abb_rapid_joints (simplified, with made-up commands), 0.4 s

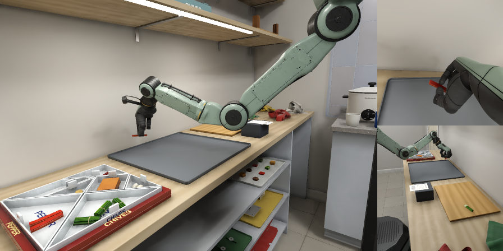R joints -25 40 75 -27 -89 55, 768 235 75, 8 11 -99, 83 -55 0, 1, tips 22 41 128, 24 69 131, 8 53 79, -14 51 70. Torso joints 578. Base. Camera -56 850 333, 64 -74 -21, -76 -64 -4
MoveAbsJ [-25.2,40.2,75.3,-27.5,-88.6,55.3], v10, fine, tool0;
g_MoveTo 0.9;
Set_thumb [22.4,40.8,128.4];
Set_index [24.4,68.9,130.5];
Set_middle [8.4,52.6,79.0];
Set_ring [-14.0,50.9,70.1];
Set_torso [578.1];
Set_base [0.0,0.0,0.0];

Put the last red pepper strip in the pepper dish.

MoveAbsJ [-33.8,41.1,73.6,-25.8,-86.2,55.2], v400, fine, tool0;
g_MoveTo 0.0;
Set_thumb [23.4,43.8,128.4];
Set_index [25.3,65.8,128.5];
Set_middle [8.4,53.6,79.0];
Set_ring [-14.1,51.0,70.2];
